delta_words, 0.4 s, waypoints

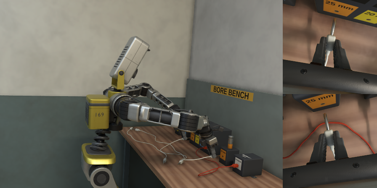R 425 502 1406, 38 92 12, 31 0 -95, 15. L 320 507 1738, 40 91 13, 31 0 -95, 15. Base. Camera 560, 1 13 99, 100 -6 0

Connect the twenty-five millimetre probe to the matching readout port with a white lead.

R right 4 down 5 away 2 tipright 1 close 15 L right 0 close 15 B500500500
